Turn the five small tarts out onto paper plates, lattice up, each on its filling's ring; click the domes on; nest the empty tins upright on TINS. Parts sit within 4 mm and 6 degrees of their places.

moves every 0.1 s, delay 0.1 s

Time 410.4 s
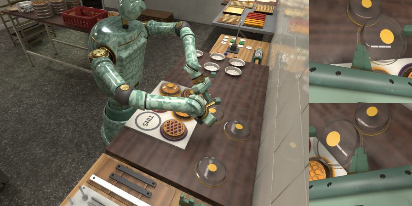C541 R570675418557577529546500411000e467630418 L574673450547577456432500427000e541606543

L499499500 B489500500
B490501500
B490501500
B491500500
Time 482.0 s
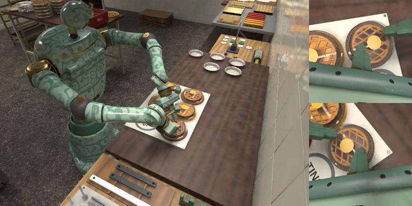C541 R524680410547581535561499420000e427633400 L526679428536581454421500439000e493616522

hold
R500512502 L501510500
R500510502 L501508500
R500505502 L501503500
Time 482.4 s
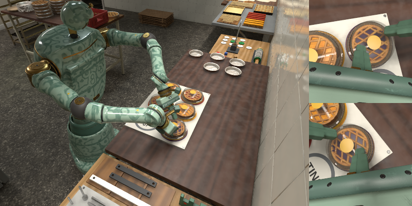C541 R524680410547581535561499420000e427632400 L526679428536581454421500439000e493616522

R500499501 L501497502
R499488501 L503490508501498501500
R499477501 L507484517500495501500
R498471501 L511484530500492501500
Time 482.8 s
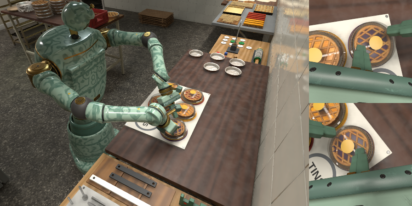C541 R524675410545582535561500421000e427629399 L528675432536582456423500436000e494613525

R499473501 L516489541501490501540e507483529
R499480501 L521494550501488502540e507483535
R499486501 L523496556500486503540e507487541
R499493500 L524496560501485502537e506492543
